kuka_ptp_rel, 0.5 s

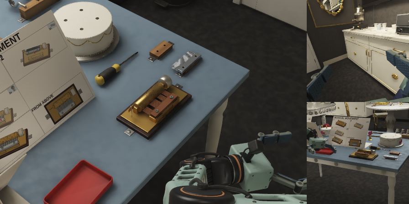R joints -68 73 -48 121 -11 62 127, 289 -115 975, -30 -94 -14, -95 28 17, 138. Torso joints 404. Base. Camera -43 562 1859, 56 -40 -73, -57 -82 1

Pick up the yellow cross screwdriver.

PTP_REL {A1 2.41, A2 -2.82, A3 1.24, A4 0.63, A5 -0.07, A6 -1.86, A7 -3.87}
